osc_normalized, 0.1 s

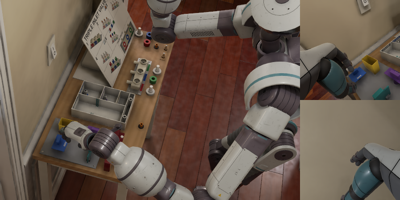R 720 -100 660, 69 72 -9, 72 -69 7, 119, tips 21 -14 152, 30 130 154, 6 130 155. L 746 291 144, 11 -21 -97, -88 44 -19, 28, tips 22 -36 152, 33 -86 154, 9 -85 153. Camera 574 1358 1775, -5 -63 -78, -99 -8 12

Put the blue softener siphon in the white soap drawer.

[0.000, 0.000, 0.000, 0.000, 0.000, 0.000, -1.00, 0.000, 0.000, 0.000, 0.000, 0.000, 0.000, 0.000, 0.000, 0.000, 0.100, -0.067, -0.032, 0.040, 0.005, 0.078, 0.37, 0.000, 0.000, 0.000, 0.000, 0.000, 0.000, 0.000, 0.000, 0.000]
